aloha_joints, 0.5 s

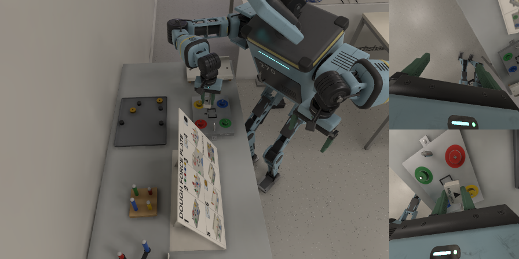R joints 121 33 -84 113 -85 95 -136, 440 -109 107, -1 0 -100, 60 -80 -1, 31. L joints 11 131 33 104 130 -89 32, 435 349 288, 0 0 -100, 0 -100 0, 110. Torso joints 387. Base. Camera 1069 535 1006, -41 -48 -77, -76 66 -1
[0.186, 2.289, 0.582, 1.810, 2.267, -1.557, 0.559, 1.00, 2.108, 0.572, -1.472, 1.978, -1.485, 1.666, -2.379, 0.28, 0.387, 0.000, 0.000, 0.000]

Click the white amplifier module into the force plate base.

[0.186, 2.288, 0.582, 1.810, 2.267, -1.557, 0.559, 1.00, 2.042, 0.555, -1.504, 2.035, -1.560, 1.622, -2.554, 0.00, 0.387, 0.000, 0.000, 0.000]
